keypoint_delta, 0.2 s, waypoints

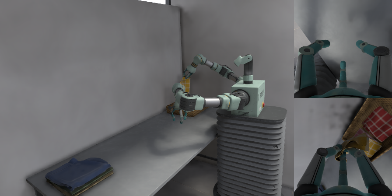R 361 339 2150, -51 77 39, 61 64 -48, 0, tips 0 -11 148, 4 4 148, -6 3 148. L 202 555 1517, 0 100 0, -90 0 44, 76, tips 0 46 147, 40 -23 147, -41 -23 147. Base. Camera 1492, -2 24 97, 100 8 0

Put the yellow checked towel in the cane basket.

R520469489471470526539537471t500536473i460475453m540476455 L500500500t500500500i500500500m500500500 B500500500
